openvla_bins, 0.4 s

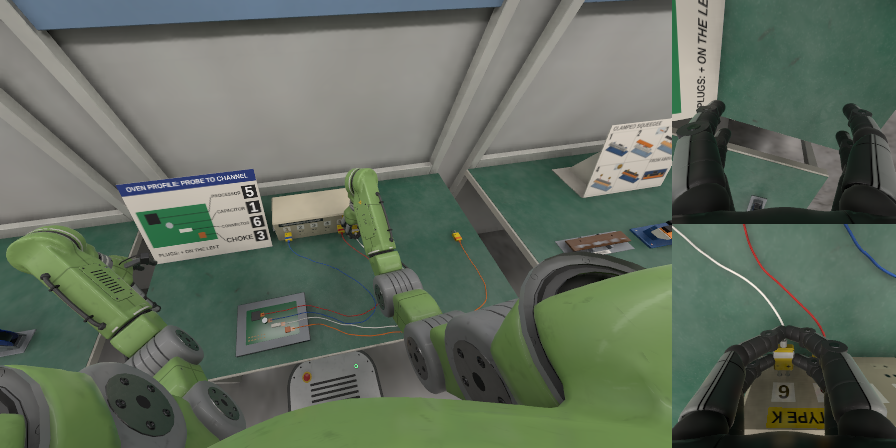R 74 30 840, 1 59 81, -98 18 -12, 0, tips 19 -2 147, 18 7 147, -18 16 146, -18 -18 146. L -539 180 641, 2 52 85, 44 76 -48, 126, tips 18 74 147, 18 -74 147, -18 -74 147, -18 74 147. Base. Head -11 55. Camera 765, 0 -57 -82

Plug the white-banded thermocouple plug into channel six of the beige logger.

127 122 133 128 128 128 0 128 128 128 128 128 128 128 128 128 128 128 128 128 128 128 128 128 128 255 128 128 128 128 128 128 128 128 128 128 128 128 128 128 128 128 128
